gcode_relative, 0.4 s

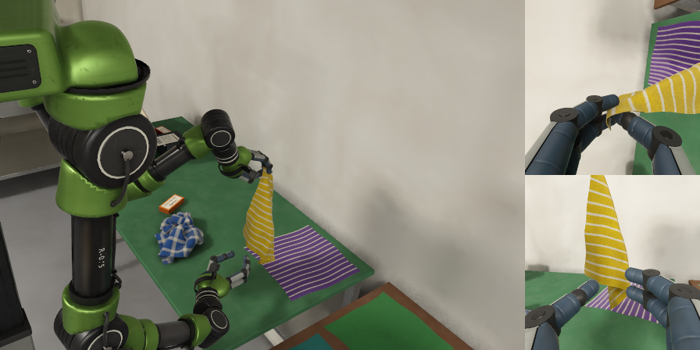R 478 -41 179, 92 38 9, 38 -93 0, 29, tips 0 -24 146, 12 22 146, -12 23 146. L 603 31 397, 89 2 -46, -46 7 -89, 0, tips 0 4 144, 12 -1 146, -12 -1 147. Base. Camera -121 -848 1071, 54 66 -52, 80 -59 9

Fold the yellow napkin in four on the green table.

T1 G91 G1 X0.0 Y0.0 Z0.0 A0.0 B0.0 C0.0 S30.0
T2 G91 G1 X-0.8 Y0.4 Z-6.4 A13.7 B2.7 C-7.5 S0.1
